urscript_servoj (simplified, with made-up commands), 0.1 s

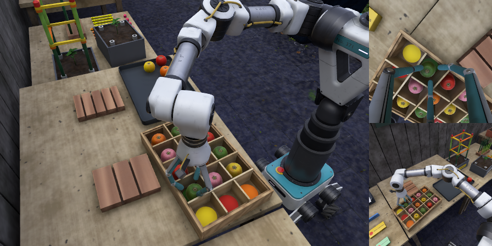R joints 110 11 -109 57 -71 82 -53, 684 13 61, 0 0 -100, 8 -100 0, 46, tips 0 -29 199, 26 15 199, -26 15 199. Torso joints 240. Base. Camera 927 349 736, -38 -59 -71, -84 54 1
servoj([1.9124, 0.1981, -1.9088, 0.9867, -1.2449, 1.4357, -0.9210])
rq_move(187)
set_thumb([0.000, -0.029, 0.199])
set_index([0.026, 0.015, 0.199])
set_middle([-0.026, 0.015, 0.199])
set_torso([0.240])
set_base([0.000, 0.000, 0.0000])

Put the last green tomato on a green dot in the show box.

servoj([1.9171, 0.1973, -1.9073, 0.9872, -1.2429, 1.4405, -0.9199])
rq_move(182)
set_thumb([0.000, -0.032, 0.200])
set_index([0.027, 0.015, 0.199])
set_middle([-0.027, 0.015, 0.199])
set_base([0.000, 0.000, -0.0001])
